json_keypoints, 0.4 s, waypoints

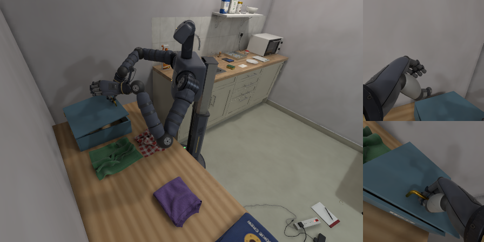R 549 -28 989, -1 0 -100, 87 49 -1, 0, tips 14 47 122, 22 51 125, 3 46 123, -12 46 121, -28 56 110. L 551 221 1223, 64 -55 -54, -77 -43 -47, 42, tips 15 -18 124, 21 -75 125, 4 -75 125, -12 -76 122, -28 -78 109. Base. Camera 290 1092 1690, -18 -76 -62, -98 16 9
{"right": {"points": [550.4, -28.0, 1108.8, 540.1, -33.3, 989.0, 557.6, -23.5, 988.7], "thumb": [13.8, 47.1, 122.4], "index": [21.8, 50.9, 125.0], "middle": [2.8, 45.9, 122.6], "ring": [-11.9, 46.1, 120.9], "little": [-27.9, 56.2, 110.2]}, "left": {"points": [474.6, 286.8, 1288.3, 527.0, 207.8, 1208.6, 574.6, 234.1, 1237.7], "thumb": [15.2, -18.4, 124.0], "index": [21.3, -75.3, 125.1], "middle": [4.0, -74.9, 125.2], "ring": [-12.3, -75.9, 121.8], "little": [-27.6, -78.1, 108.9]}, "base": [0.0, 0.0, 0.000]}

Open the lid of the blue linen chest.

{"right": {"points": [550.1, -27.7, 1112.8, 540.1, -33.2, 993.0, 557.6, -23.6, 992.7], "thumb": [20.9, 82.4, 98.9], "index": [18.3, 27.2, 112.0], "middle": [4.5, 39.7, 118.8], "ring": [-11.9, 45.1, 120.9], "little": [-24.9, 49.2, 107.2]}, "left": {"points": [473.7, 287.2, 1288.8, 526.2, 208.1, 1209.1, 573.8, 234.5, 1238.3], "thumb": [15.3, -18.1, 124.0], "middle": [4.0, -75.0, 125.2], "ring": [-12.3, -75.7, 121.8], "little": [-27.6, -78.0, 108.9]}}
